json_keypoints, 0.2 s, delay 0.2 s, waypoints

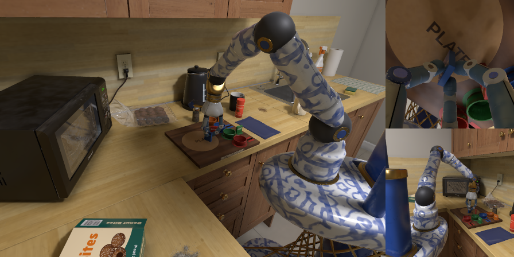R 440 -167 54, 4 6 -100, -48 -87 -7, 14, tips 0 -16 147, 11 7 147, -14 8 146. Base. Camera 364 668 543, 15 -86 -49, -98 -20 4
{"arm": {"points": [435.6, -173.6, 173.4, 448.1, -151.6, 54.8, 431.5, -181.6, 52.5], "thumb": [0.0, -16.5, 146.7], "index": [11.2, 6.7, 146.7], "middle": [-13.8, 8.3, 146.2]}, "base": [0.0, 0.0, 0.000]}

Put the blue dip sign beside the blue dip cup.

{"arm": {"points": [427.3, -186.2, 223.3, 435.7, -169.1, 104.4, 428.3, -187.6, 102.9], "thumb": [0.0, 2.4, 137.2], "index": [-7.4, -4.4, 133.2], "middle": [7.4, -4.4, 132.6]}, "base": [0.3, 0.0, 0.000]}
